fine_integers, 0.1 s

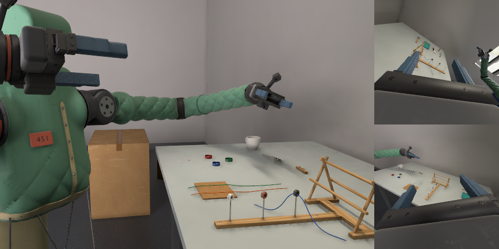R 629 -261 1160, 43 90 -7, 85 -37 37, 110. L 706 448 1060, 61 -79 -3, -72 -57 38, 82. Camera 1007 -643 1155, -50 85 -16, 86 51 0
62900,-26063,116005,-14522,-13654,-17254,11000,70616,44785,105956,17347,-4618,13845,8179

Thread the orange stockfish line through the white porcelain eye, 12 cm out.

62802,-26116,116009,-14508,-13656,-17271,11000,71198,44039,105434,17265,-4348,13539,8207
